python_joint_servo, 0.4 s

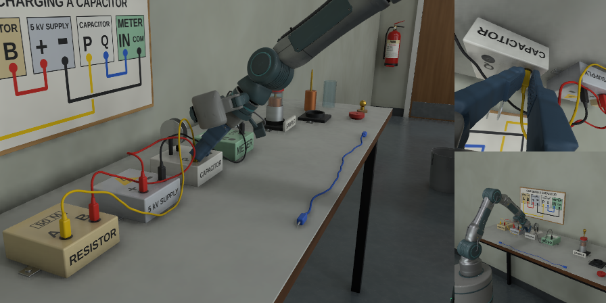R joints -22 28 100 29 14 -31, 672 285 922, 53 34 -78, -47 88 7, 11. Torso joints 57. Base. Camera -41 943 1237, 66 -69 -31, -72 -69 1
arm.servo_j([-0.376, 0.497, 1.752, 0.513, 0.246, -0.545])
arm.gripper.move(0.011)
torso.move(0.057)
base.move(0.000, 0.000, 0.000)

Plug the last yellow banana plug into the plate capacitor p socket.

arm.servo_j([-0.376, 0.499, 1.753, 0.517, 0.245, -0.550])
arm.gripper.move(0.023)
